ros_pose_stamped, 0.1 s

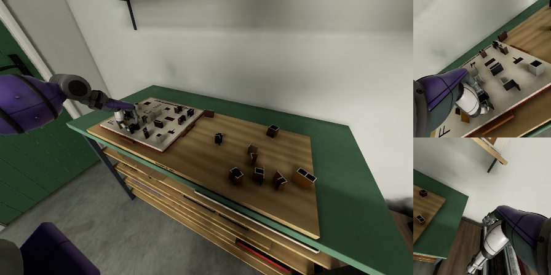R 369 -340 365, 0 0 -100, 97 -26 0, 96, tips 15 -12 123, 21 106 124, 4 106 125, -13 107 122. L 459 524 59, 1 -3 -100, -100 1 -1, 8, tips 15 -31 124, 16 -64 125, 7 -44 66, -10 -42 58. Base. Head 27 40. Camera 184 39 391, 68 35 -64, 45 -89 0
right_pose: {position: {x: 0.3694, y: -0.3398, z: 0.3650}, orientation: {x: 0.793, y: 0.609, z: 0.002, w: 0.000}}
right_gripper: {position: 0.0960}
right_thumb: {thumb_x: 0.0150, thumb_y: -0.0120, thumb_z: 0.1231}
right_index: {index_x: 0.0211, index_y: 0.1056, index_z: 0.1242}
right_middle: {middle_x: 0.0040, middle_y: 0.1063, middle_z: 0.1253}
right_ring: {ring_x: -0.0125, ring_y: 0.1067, ring_z: 0.1216}
left_pose: {position: {x: 0.4585, y: 0.5244, z: 0.0593}, orientation: {x: 0.703, y: -0.711, z: 0.012, w: 0.007}}
left_gripper: {position: 0.0081}
left_thumb: {thumb_x: 0.0146, thumb_y: -0.0308, thumb_z: 0.1237}
left_index: {index_x: 0.0157, index_y: -0.0640, index_z: 0.1250}
left_middle: {middle_x: 0.0067, middle_y: -0.0439, middle_z: 0.0660}
left_ring: {ring_x: -0.0099, ring_y: -0.0420, ring_z: 0.0585}
base: {forward: 0.0000, left: 0.0000, turn_left: 0.000}
head: {pan: 0.472, tilt: 0.699}

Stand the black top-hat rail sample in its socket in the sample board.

right_pose: {position: {x: 0.3693, y: -0.3397, z: 0.3653}, orientation: {x: 0.793, y: 0.609, z: 0.002, w: 0.000}}
left_pose: {position: {x: 0.4585, y: 0.5244, z: 0.0578}, orientation: {x: 0.703, y: -0.711, z: 0.012, w: 0.007}}
left_gripper: {position: 0.0000}
left_thumb: {thumb_x: 0.0147, thumb_y: -0.0341, thumb_z: 0.1236}
left_index: {index_x: 0.0160, index_y: -0.0602, index_z: 0.1243}
left_middle: {middle_x: 0.0066, middle_y: -0.0439, middle_z: 0.0668}
left_ring: {ring_x: -0.0099, ring_y: -0.0416, ring_z: 0.0588}
base: {forward: 0.0001, left: 0.0000, turn_left: 0.000}
head: {pan: 0.471, tilt: 0.698}
